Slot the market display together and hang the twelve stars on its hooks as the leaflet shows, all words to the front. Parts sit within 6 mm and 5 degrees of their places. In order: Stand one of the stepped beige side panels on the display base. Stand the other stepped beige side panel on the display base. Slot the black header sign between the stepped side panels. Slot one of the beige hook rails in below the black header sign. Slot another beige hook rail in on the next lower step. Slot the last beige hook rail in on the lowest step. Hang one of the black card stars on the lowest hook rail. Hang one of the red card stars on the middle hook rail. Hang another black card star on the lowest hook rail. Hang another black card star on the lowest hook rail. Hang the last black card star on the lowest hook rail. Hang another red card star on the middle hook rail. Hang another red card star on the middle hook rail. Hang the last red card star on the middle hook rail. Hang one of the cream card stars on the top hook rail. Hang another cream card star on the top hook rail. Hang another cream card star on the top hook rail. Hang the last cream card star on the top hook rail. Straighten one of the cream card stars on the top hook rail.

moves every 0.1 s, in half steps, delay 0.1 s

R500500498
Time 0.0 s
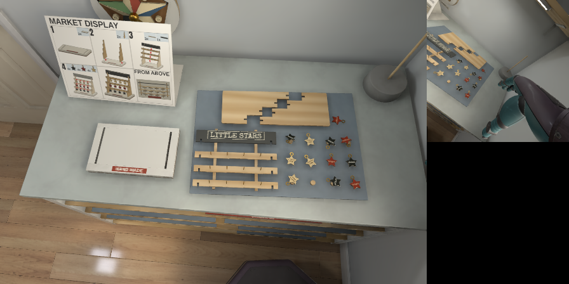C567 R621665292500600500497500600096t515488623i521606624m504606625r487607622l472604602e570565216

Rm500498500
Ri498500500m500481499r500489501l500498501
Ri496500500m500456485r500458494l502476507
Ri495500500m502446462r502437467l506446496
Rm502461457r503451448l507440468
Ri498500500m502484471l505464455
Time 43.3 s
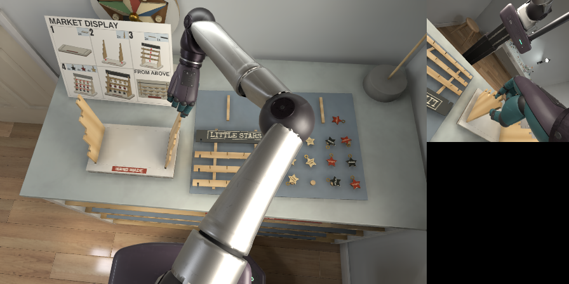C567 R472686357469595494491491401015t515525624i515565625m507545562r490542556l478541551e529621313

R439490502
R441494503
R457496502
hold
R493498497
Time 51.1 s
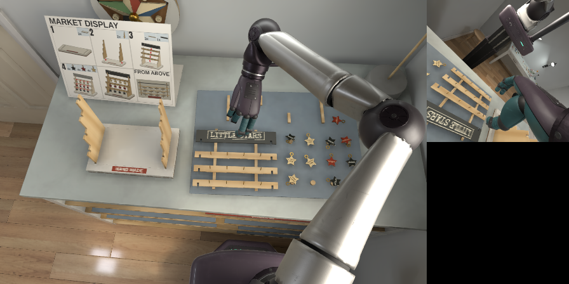C567 R514688346475597495492493401061t515508624i523585625m506584625r490540566l479539560e573618306

R485610479506496472500t500506500i500497500m500498500r500500499l500501499e465536528
R487620524506496472500t500499500i500500499m499500500r499500500l500501500
R493618559506496474500t500504500i500497500m500497500r500500499l500500499
R497616579505496478500t500499500i500499500m500499500r500500501l501500500
R499616578504496483500
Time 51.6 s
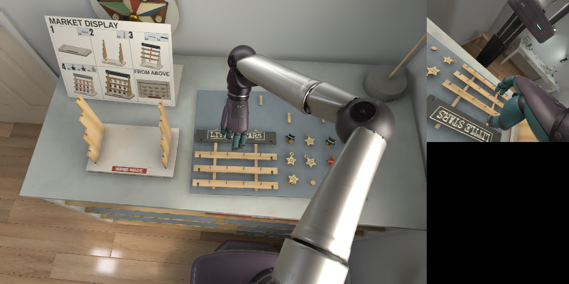C567 R512710347493600498494498400056t515512624i524583625m506583625r490540566l478539559e566625311

R501606557504498489500t500499500
R502592534
R504568516
R501548506
R500528500
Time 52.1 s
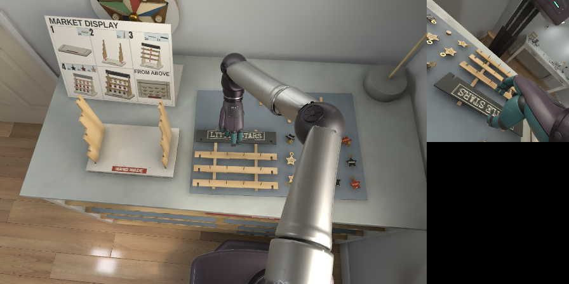C567 R512730357500600499495499400056t515511624i524582625m506582625r490540567l479539559e550638318

R500514498e494518501
R502504498e500512500
hold
R503500497
hold
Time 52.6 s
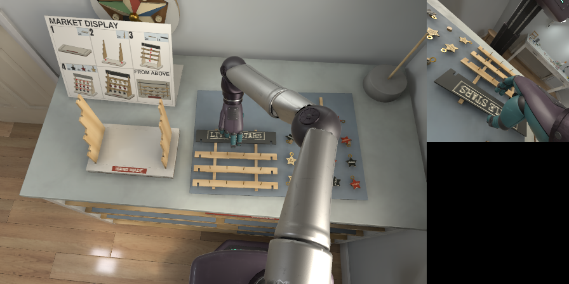C567 R512733357500600500495500400056t515511624i524582625m506582625r490540567l479539559e549642318

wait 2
R502510498502500498500
R503520497
R503528497
R503526497
R502520498
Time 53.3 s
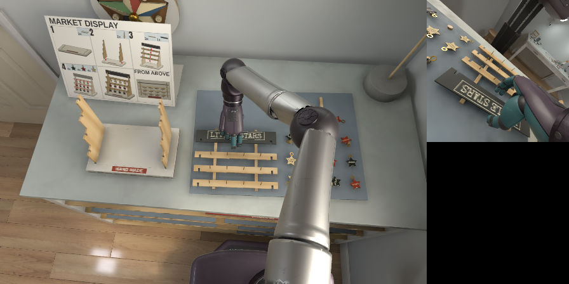C567 R512736357501600500495500400056t515511624i524582625m506582625r490540567l479539559e549643318

R502512498
hold
hold
hold
Rt500505500i500495500m500495500
hold
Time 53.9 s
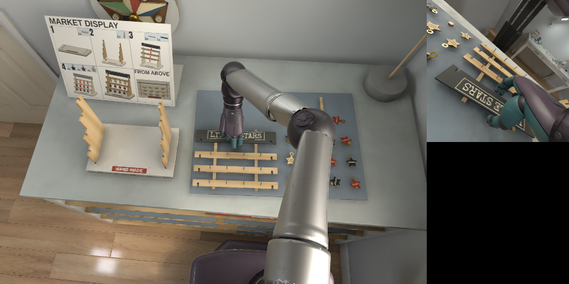C567 R513739357501600501495501400056t515511624i524582625m506582625r490540567l479539559e548645318

Rt500505500i500495500m500495500
Rt500504500i500495500m500495500
Rt500504500i500495500m500495500
Rt500499500i500501500m500498500
Rt500505499i500499500r500500499
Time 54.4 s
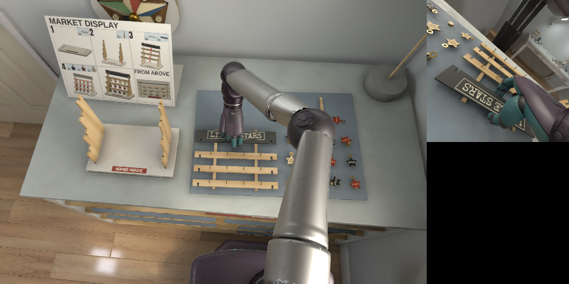C567 R513739357501600500495501400044t515516625i524575625m506575625r490540567l479539559e548645318

Rt501511498i499496499m500497498r500500497l500500498
Rt501516497i499493499m500494498
R500494498t501513498r500500497l500500497
R499486496t501514498i500492499m500492499r500500497
R499468496r500500497l501501498
R499450494r500500497l501501498
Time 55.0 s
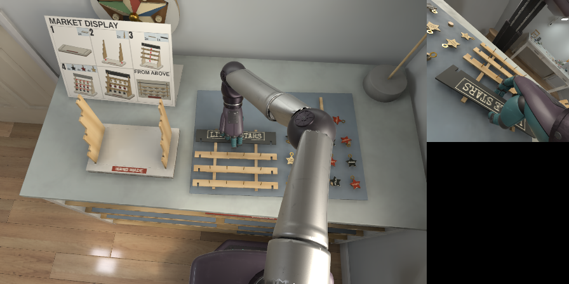C567 R512738357501600500495501400041t515518624i524575625m507575625r490540562l479539556e548644318

R490428482503498497500i499493499m499493498r500500497l500501498
R480410466507498494500e539426491
R461396439512498491500r500501497l500500498e542408488
R446390418518498488500e536398486
R432390401521498485500l500501498e517390486
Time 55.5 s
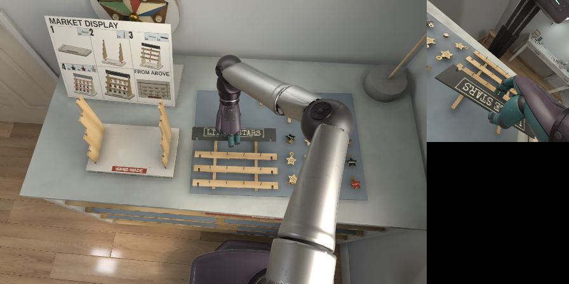C567 R509724353503600504496504400041t515518624i524574625m506574625r490540558l479541553e554633317

R424392394523496482500e502388483
R419394396525496482500r500501499e478392486
R412394401527496482500e458392487
R401394416531498483500e434400490
R390394433535498484500r499502499
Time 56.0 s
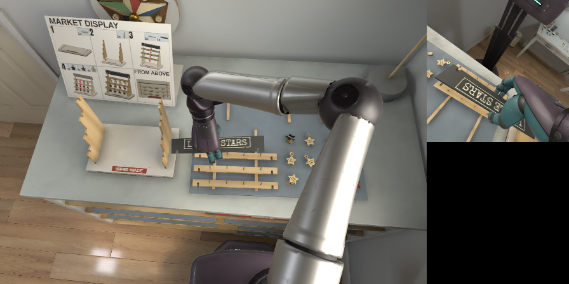C567 R494702334515597521500521402041t515518624i524574625m506574625r490541556l478542551e554610314

R379400456542498486500
R372404472544496488500
R368408477548496493500e381430480
R368408477549496497500e385438473
R367410475548496503500e390446468
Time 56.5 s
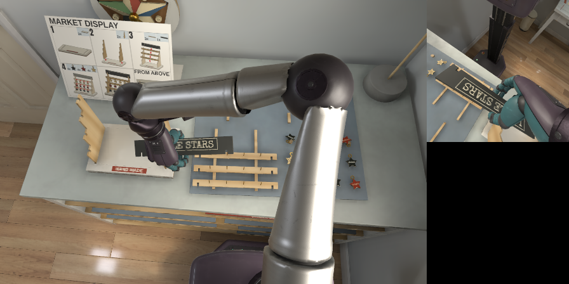C567 R470681326524585548505548412041t515518624i524574625m506574625r490543556l478542551e533591311

R366416481549496507500e393452463
R366430508548496514500e398468468
R369448538549494516500e406488476
R380474577546494520500
R396496602539492520500
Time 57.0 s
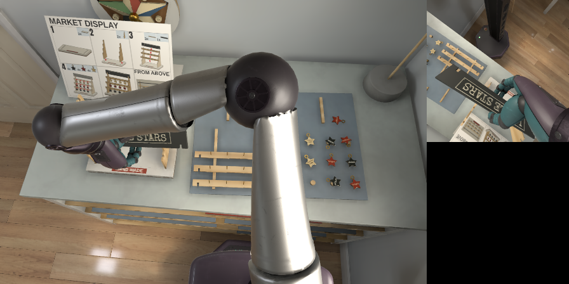C567 R442665326518565574504575434041t515518624i524574625m506574625r490543556l478542551e511583304

R420520625533494519500
R444538632526494515500e460558523
R470548622
R492550600
R504540571505498503500
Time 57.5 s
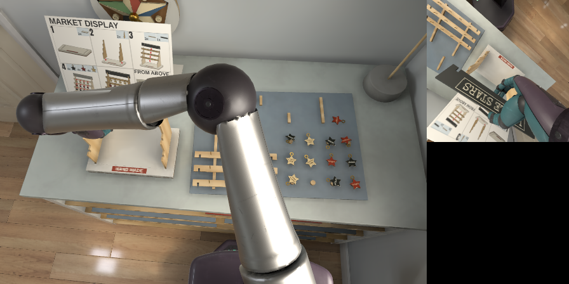C567 R425668350509548587496587452041t515518624i524574625m506574625r490543556l478542551e500591306

R508530545502498502500
R508518525
R505510513
R503504505
Rt500514498
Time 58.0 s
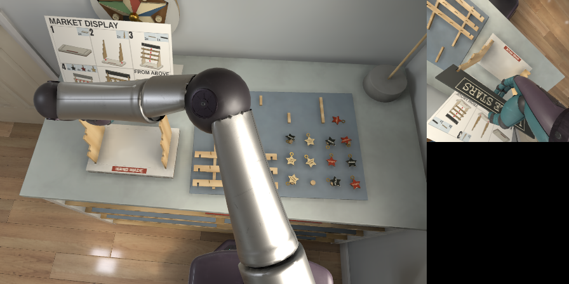C567 R425674360508547588496588453041t515518624i524574625m506574625r490543556l478542551e499596309

hold
hold
R504504499
R506510501500500498500
R507514503
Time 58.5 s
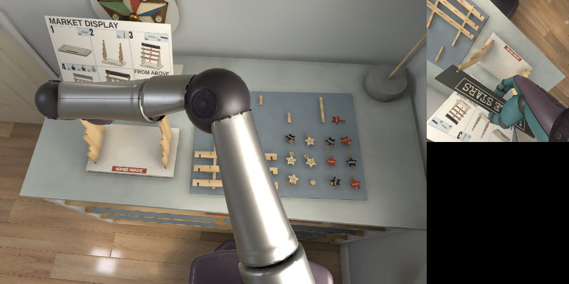C567 R425674361508547588496588453041t514518624i524574625m506574625r490543556l478542551e499596309

R506512501
R506508499
R509502496
R511502495
R514500497
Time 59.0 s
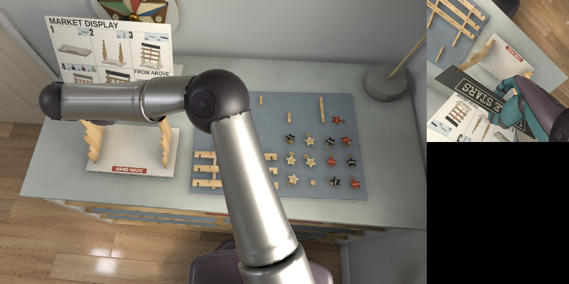C567 R426677361508547588497588453041t514517625i524573625m506573625r490543556l478542551e499597309

R514500497
R514502497
hold
R505504497
R498506498
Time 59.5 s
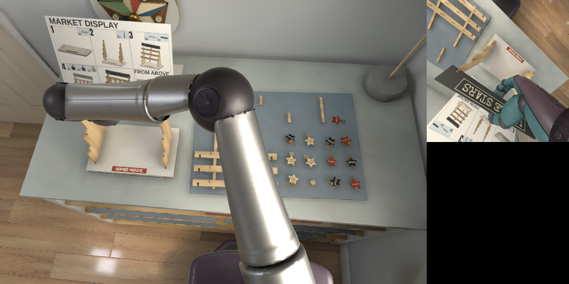C567 R428677361508547588497588453041t514517625i524573625m506574625r490543556l478542551e501597309

R493504497
R495504497
R498502498
hold
hold
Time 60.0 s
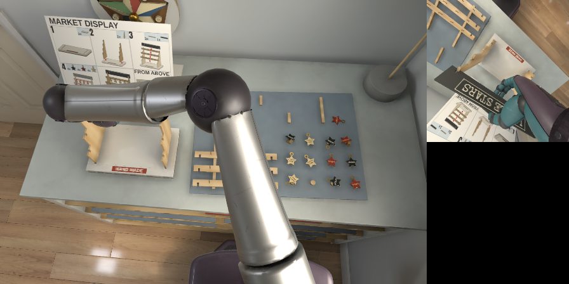C567 R427679361508547588497588453041t514517625i524574625m506574625r490543556l478542551e500598309

hold
R501498496500502500500
hold
R501502496t502516497
R501504496500502500500
R502506498e497512505
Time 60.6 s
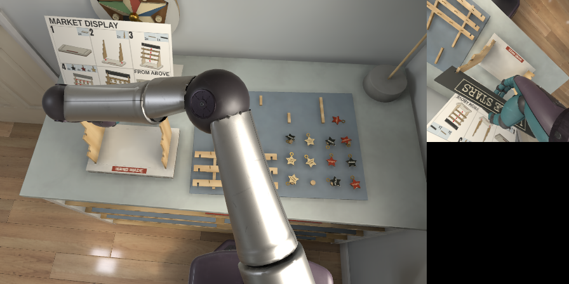C567 R427679361509547588497588453041t514517625i524574625m506574625r490543556l478542551e499598309

R502504500
R502504502
R502504502502500500500
R502504500508500498500
R502504498516500498500
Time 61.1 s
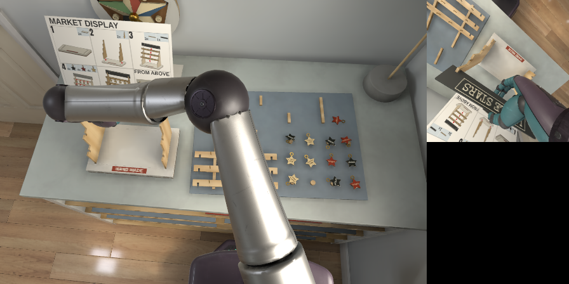C567 R427680362510547588496588453041t515517624i524574625m506574625r490543556l478542551e499599310

R501506496524500499500
R503506495530500497500
R503508495532500497500
R503508493530500497500
R503508493528500496500
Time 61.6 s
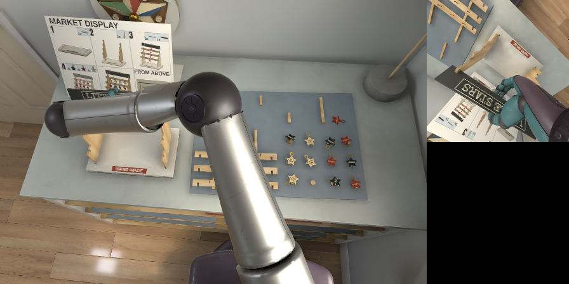C567 R427680362511533594498595468041t515517624i523573625m506573625r490543556l478542551e495597308

R501506494526500496500e473506490
R501508494530498497500
R500512492534498496500
R502514491532500497500
R500512490526500498500
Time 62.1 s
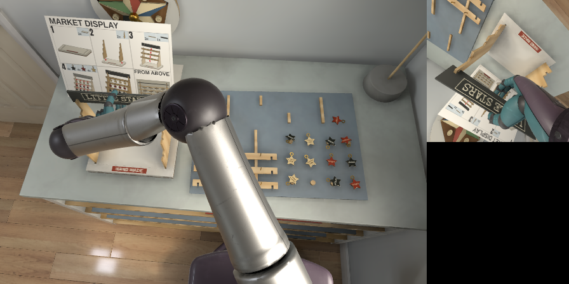C567 R427681361511512599500599488041t515517624i523573625m506573625r490543556l478542551e490597305

R500508492516500498500
hold
R503502495
Rt500515498m500495499
hold
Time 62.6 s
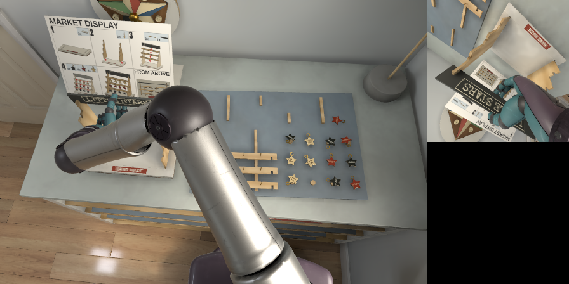C567 R426682360511500599501600500041t515517624i524574625m506574625r490543556l478542551e485599303

hold
Rt500508499i500497500m500497500
R501500496500500500500t500501500i500501500m500501500
Rt500498500i500502500m500502500
Rt500496500i500504500m500504500
Rt500495500i500507500m500507500r500499502l500499501
Rt500496500m500506500r501496503l500500503
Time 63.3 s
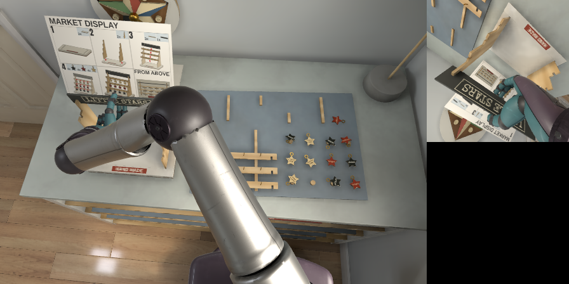C567 R426683360511500599501600500049t515513625i524577625m506577625r490543556l478542551e485599303

Rt500499500i500504500m500504500r500499505l500499503
Rr500499504l501498506
R501498496r500501505
R502498489
R500498475r500500502l500500502
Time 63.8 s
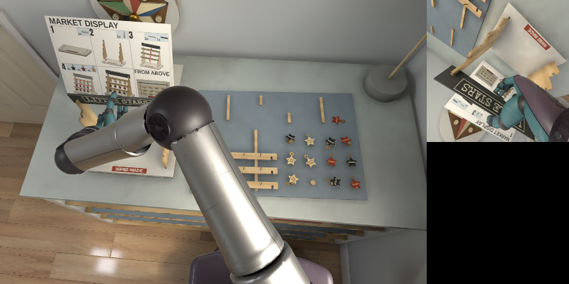C567 R426683360511500599501600500056t515511625i524582625m506582625r490541563l479539558e485599303

R498496457r500500502
R497490435e493488489
R502482411496500501500r500500502e497478486
R522484400484500502500r500499501e519464492
R555496399468500503500e552452502
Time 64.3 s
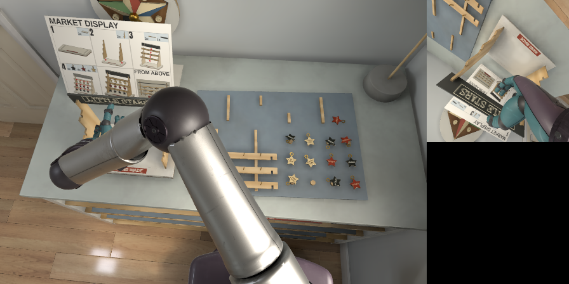C567 R426681349511502599501600498056t515511625i524582625m506582625r490541566l478539559e484597302

R586512410454500504500e586450515
R605522422446500504500e608454522
R612528433442500505500e621464526
R611532440440500506500e627474524
R611534448440500506500e635488524
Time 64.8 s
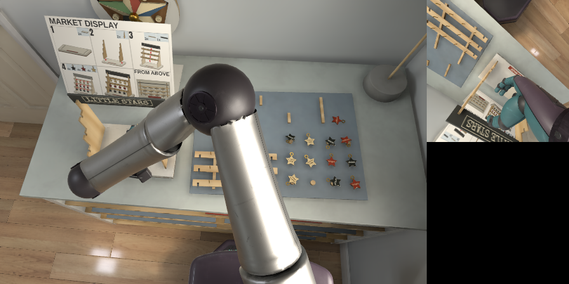C567 R443686332509534594499594466056t515511625i524582625m506582625r490540566l478539559e500587304

R613538458440500506500e639502524
R615540472440498506500e645518522
R616544486440498506500e649534521
R616548498440500508500e650552519
R618550512440500508500e647570515
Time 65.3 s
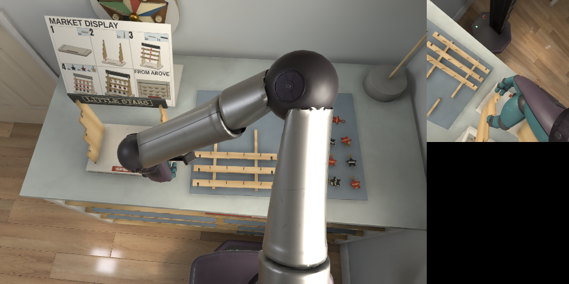C567 R466696325507570571497572430056t515511625i524582625m506582625r490540566l478539559e528587309

R618554524440500508500e642586511
R619556536440498506500e625596506
R619560546440498506500e602606505
R621562554442498505500e581608504
R622570556442500505500
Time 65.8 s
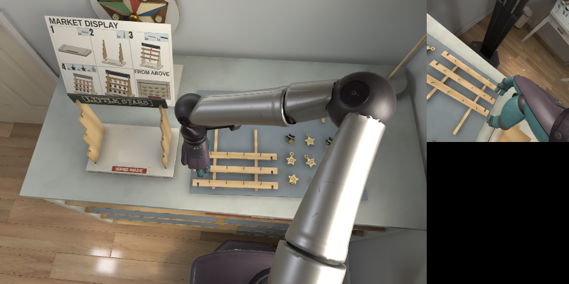C567 R490708330503593536495536407056t515511625i524582625m506582625r490540566l478539559e555604311

R620582559444500505500
R601590549452500505500
R574592534466498504500
R543580517480498503500
R520562506
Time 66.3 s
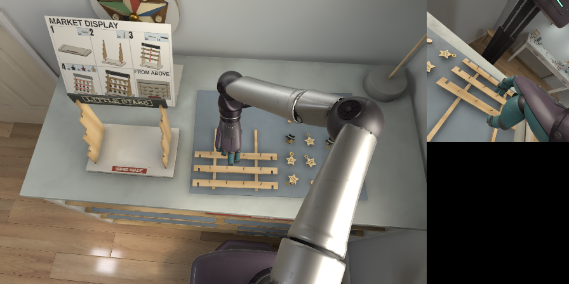C567 R510725339500600502495502400056t515511625i524582625m506582625r490540566l478539559e562626313

R506542501498500498500
R502524500
R500512500
hold
hold
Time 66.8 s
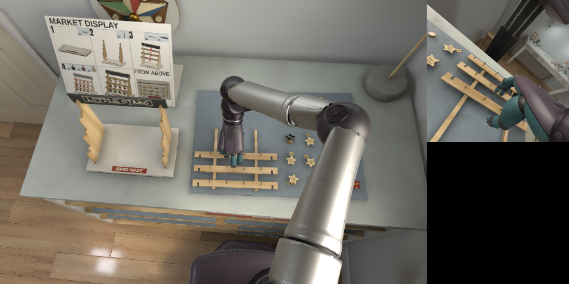C567 R512733340500600500495500400056t515511625i524582625m506582625r490540566l478539559e560633314

R502500498
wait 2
R499500496t500512500i500489500m500489500
R499502496t500503500i500498500m500498500
R499506496t501508499i500496500m500496499r500501498l501500498
R499508496t500504500i500495500m500495500r500501500l501500500
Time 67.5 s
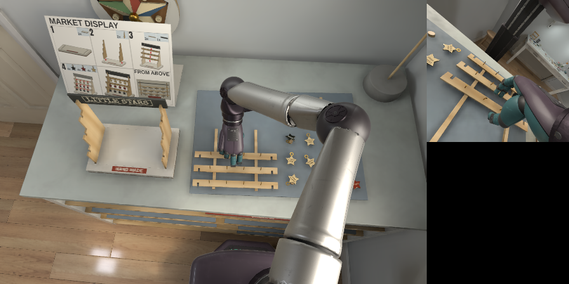C567 R511733340500600500495500400045t515517625i524577626m506577625r490540566l478539559e560634315

R502510498t500504500i500495500m500495500r500500501e500516500
R502514498t500503500i500496500m500496500l500500501
R502518498t500505499i500497499m500498499r500500499
R502520498t500500499i500499500m501500500r499500500
R500518498t500504499i500497499m500498499r500500499
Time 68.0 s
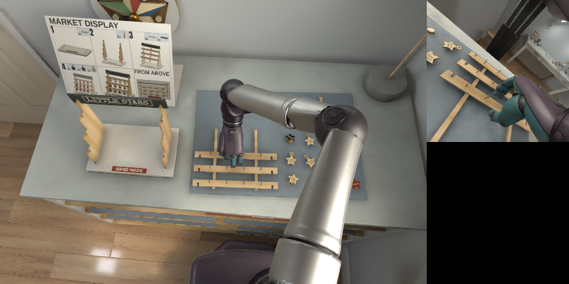C567 R511736340500600500495500400032t515524624i524570625m506571625r490540566l479539559e560636314

R500514498t500499500i500501500m500500501r500500501
Rt500499501
Ri500501501
hold
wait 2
Rt500506500i500494500m500495500
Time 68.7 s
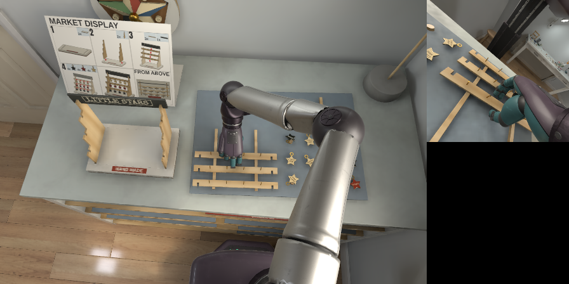C567 R511738340500600500495500400033t515523625i524571626m506570625r490540566l479539559e559638315

hold
Rt500506500i500493500m500494500
Rt500505500i500494500m500495500
R502500498t500505500i500493500m500495500
Rt500500499i500499500m500494500
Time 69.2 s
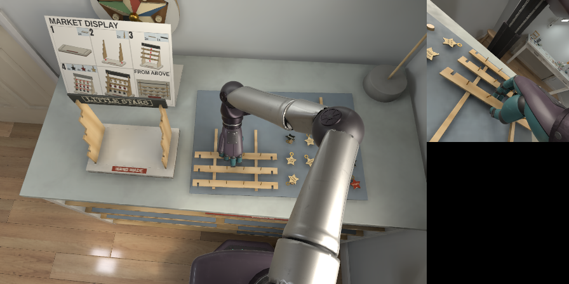C567 R511739340500600500495500400019t515529625i524563626m506564626r490540566l479539559e559638315

Rt500506498i499496498m500498499r500500499
Rt501513496i499494497m500497497r500500497l500500498
Rt502518495i499492497m500495497
R502492498r500500497l501500497
R502484498t502515496r500500497
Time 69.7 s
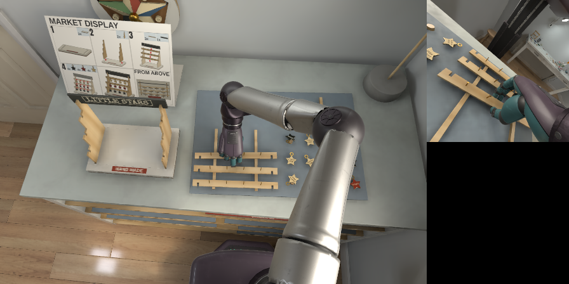C567 R511739340500600500495500400017t515530624i524562625m507563625r490540564l479539558e559638315

R500468498r500500497l501501498
R495452495502500502500m499493497r500500497l500500498
R480432486506500501500
R461416474514500499500r500501497l500500498e515434493
R432408456522500497500
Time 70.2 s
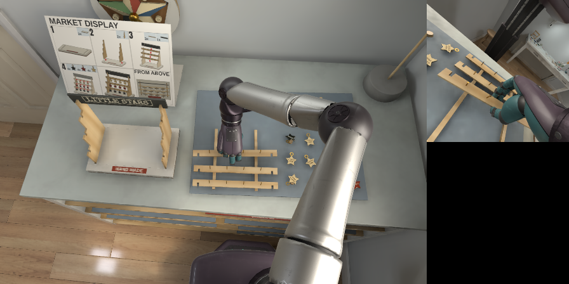C567 R510730339500600502495502400017t515530624i524562625m506563625r490540560l479539554e560633314

R407406441532502497500r500501498l500501498
R388410431536502498500
R379414427541502499500r499501498
R373418429543502498500l500501499e434406501
R370420433543502498500e416408501
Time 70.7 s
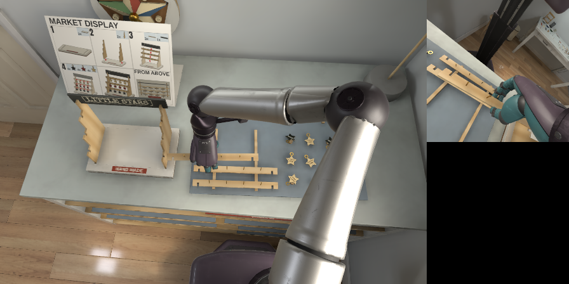C567 R490712328503597526495526404017t515530624i524562625m506562625r490542557l478541552e558614313

R366422444545500498500e395412499
R365422459547500498500e377414493
R361424476549500497500e366422488
R359424493549502499500e358432479
R360428514549502499500e357446475
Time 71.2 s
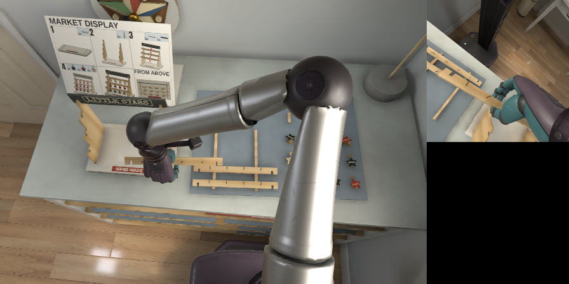C567 R462696321505583555495556417017t515530624i524562625m506563625r490542556l478541551e536595312

R361432530551502499500e358462471
R365438545551502497500e362478470
R368446559551502497500e368496471
R386468584545500498500e384518479
R409494603538500497500e406540493
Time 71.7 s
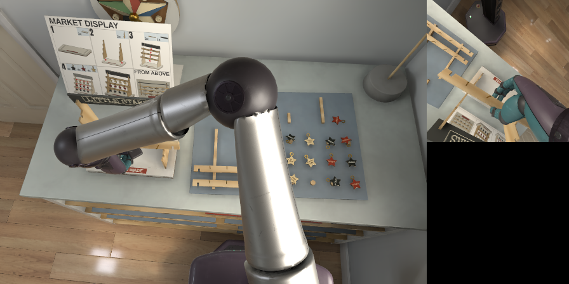C567 R434683330507559580495581441017t515530624i524562625m506562625r490542556l478541551e508588307

R446520605524500499500e440550506
R476534594514500499500t503515496r500501500e466550514
R497534568e487540515
R506528546e497530513
R506516525
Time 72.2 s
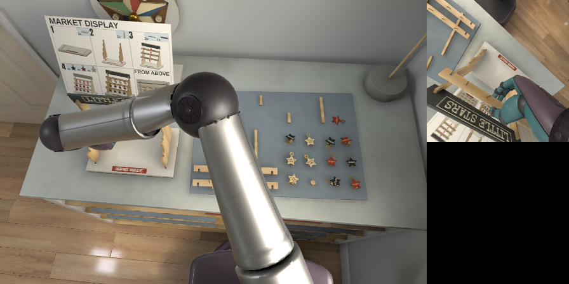C567 R424686349508547588496588453017t515530624i524562625m506562625r490543556l478541551e495596307

R505510513
hold
hold
hold
hold
hold
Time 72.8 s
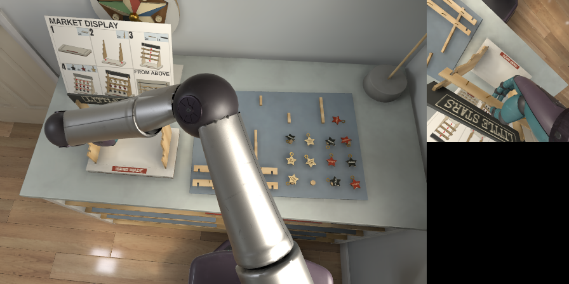C567 R424688351508547588496588453017t515530624i524562625m506562625r490543556l478541551e495598308

R504504501502500502500
R505510503505502503500
R505512503
R502512500503502503500
R503506497
R509504496
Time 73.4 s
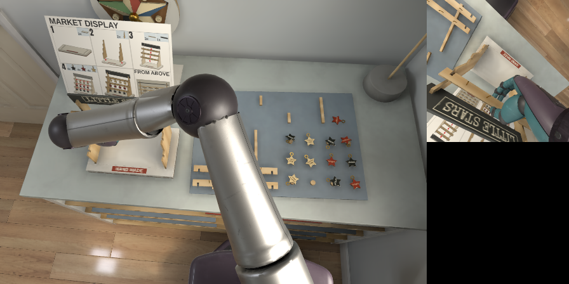C567 R425690352508545589494589455017t515530624i524562625m506562625r490543556l478541551e495599308

R514500497
R514500497
R510502498
R503502497
R500504498
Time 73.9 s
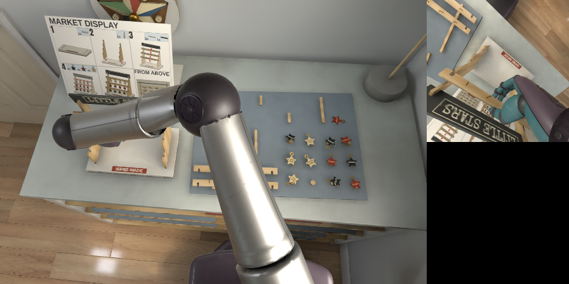C567 R426691352508545589494589455017t515530624i524562625m506562625r490543556l478541551e496598308

R496504499
R496504499
R497504497
R499502496
Rt502516495m500495498
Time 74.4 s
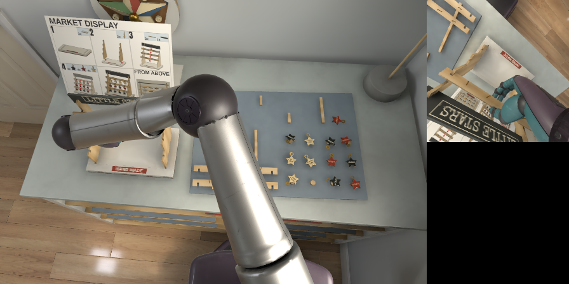C567 R425692352508545589494589455017t516530624i524562625m506562625r490543556l478541551e495599308

hold
hold
R502502498
R502504498
R502506498
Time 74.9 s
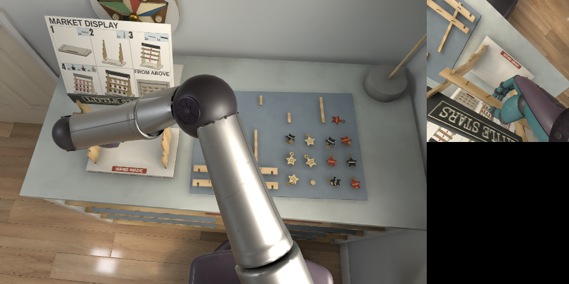C567 R425692352508545589494589455017t516530624i524562625m507563625r490543556l478541551e494599308

R502504500
R502502500
R502502502502500500500
R502502502508500498500
R502504502516500498500
